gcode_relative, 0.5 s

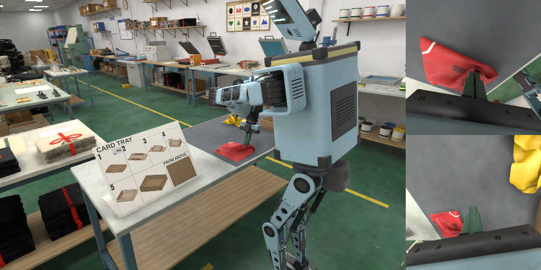R 533 -110 938, -8 17 -98, -1 -99 -17, 0. L 332 22 845, -1 34 -94, -98 -20 -6, 2. Base. Camera -513 1046 1474, 71 -58 -40, -65 -76 -5

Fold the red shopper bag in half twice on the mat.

T2 G91 G1 X9.5 Y-11.9 Z-7.9 A-5.1 B-1.2 C4.0 S4.7
